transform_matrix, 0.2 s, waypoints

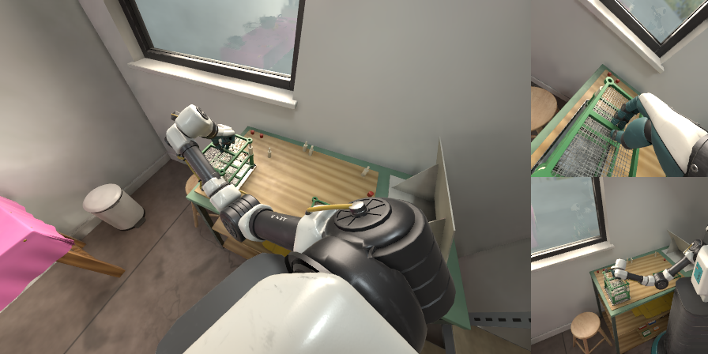R 576 -268 206, 0 0 -100, 39 -92 0, 6, tips 16 36 125, 24 57 126, 6 57 125, -10 42 57, -22 42 52. Base. Head -40 52. Camera 54 -51 705, 47 -40 -79, -64 -77 1
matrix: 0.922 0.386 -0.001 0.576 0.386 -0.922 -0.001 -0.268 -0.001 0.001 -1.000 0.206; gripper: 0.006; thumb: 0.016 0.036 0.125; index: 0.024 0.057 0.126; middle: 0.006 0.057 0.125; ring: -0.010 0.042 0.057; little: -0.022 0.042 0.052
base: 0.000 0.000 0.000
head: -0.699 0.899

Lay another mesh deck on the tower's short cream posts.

matrix: 0.922 0.386 -0.033 0.576 0.386 -0.922 0.003 -0.270 -0.029 -0.016 -0.999 0.203; gripper: 0.000; thumb: 0.017 0.046 0.122; index: 0.023 0.051 0.124; middle: 0.006 0.052 0.123; little: -0.021 0.042 0.052
